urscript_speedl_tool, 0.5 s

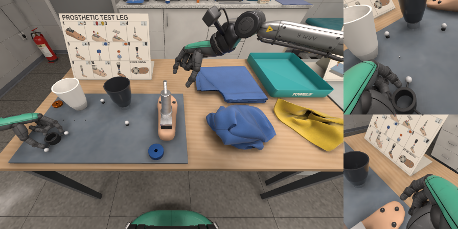R 33 276 391, -41 88 -23, -49 0 87, 45, tips 15 5 124, 15 86 125, 6 43 74, -10 40 66, -21 39 59. L -434 436 251, 41 88 -22, -46 0 -89, 37, tips 15 -12 124, 15 -82 125, 6 -44 74, -10 -40 66, -21 -39 60. Base. Head 0 42. Camera 1266, 0 77 63, 100 0 0

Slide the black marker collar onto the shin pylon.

speedl(in_tool([0.000, 0.000, 0.000, 0.00, 0.00, 0.00]), a=5) # right
rq_move(137) # right
set_thumb([0.000, 0.002, 0.001]) # right
set_index([0.000, 0.000, 0.000]) # right
set_middle([0.000, 0.000, 0.000]) # right
set_ring([0.000, 0.000, 0.000]) # right
set_little([0.000, 0.000, 0.000]) # right
speedl(in_tool([0.000, 0.000, 0.000, 0.00, 0.00, 0.00]), a=5) # left
rq_move(188) # left
set_thumb([0.001, -0.016, 0.001]) # left
set_index([0.000, 0.018, 0.000]) # left
set_middle([0.000, 0.000, 0.000]) # left
set_ring([0.000, 0.000, 0.000]) # left
set_little([0.000, 0.000, 0.000]) # left
set_base([0.000, 0.000, 0.000])
set_head([0.00, 0.00])
